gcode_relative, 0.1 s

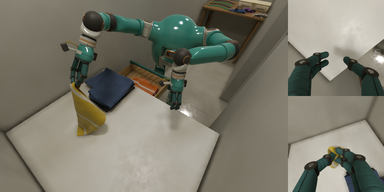R 757 -363 1117, 60 -23 -77, -55 -82 -19, 0, tips 0 -9 147, 12 7 148, -12 2 146. L 653 45 966, 27 5 -96, -94 -22 -27, 36, tips 0 27 145, 12 -26 147, -12 -26 147. Base. Camera 1078 -16 1490, -64 -13 -76, -23 97 2

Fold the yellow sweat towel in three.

T1 G91 G1 X0.0 Y11.1 Z8.3 A0.3 B-0.3 C1.0 S0.0
